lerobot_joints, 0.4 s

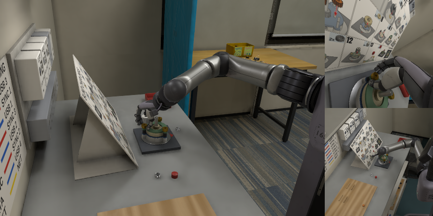R joints 108 85 68 108 -134 -93 100, 444 -461 74, 4 -12 -99, 24 -96 13, 26, tips 13 20 105, 20 59 105, 6 59 105, -8 34 55. Torso joints 662. Base. Camera 872 263 546, -51 -74 -43, -83 56 4
{"j1.pos": 108.1, "j2.pos": 84.9, "j3.pos": 67.7, "j4.pos": 108.2, "j5.pos": -133.9, "j6.pos": -92.6, "j7.pos": 99.9, "grip.pos": 32, "thumb_x.pos": 12.8, "thumb_y.pos": 20.0, "thumb_z.pos": 104.7, "index_x.pos": 19.6, "index_y.pos": 58.7, "index_z.pos": 105.2, "middle_x.pos": 5.6, "middle_y.pos": 58.7, "middle_z.pos": 105.4, "ring_x.pos": -8.3, "ring_y.pos": 34.2, "ring_z.pos": 55.2, "t1.pos": 661.6, "forward.pos": 0.0, "left.pos": 0.0, "turn_left.pos": 0.0}

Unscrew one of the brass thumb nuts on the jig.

{"j1.pos": 108.0, "j2.pos": 84.3, "j3.pos": 67.5, "j4.pos": 107.6, "j5.pos": -133.5, "j6.pos": -93.3, "j7.pos": 100.3, "grip.pos": 30, "thumb_x.pos": 12.9, "thumb_y.pos": 22.8, "thumb_z.pos": 104.7, "index_x.pos": 19.6, "index_y.pos": 56.2, "index_z.pos": 105.2, "middle_x.pos": 5.7, "middle_y.pos": 56.2, "middle_z.pos": 105.4, "ring_x.pos": -8.3, "ring_y.pos": 34.3, "ring_z.pos": 54.7, "t1.pos": 661.6, "forward.pos": 0.1, "left.pos": 0.0, "turn_left.pos": 0.0}
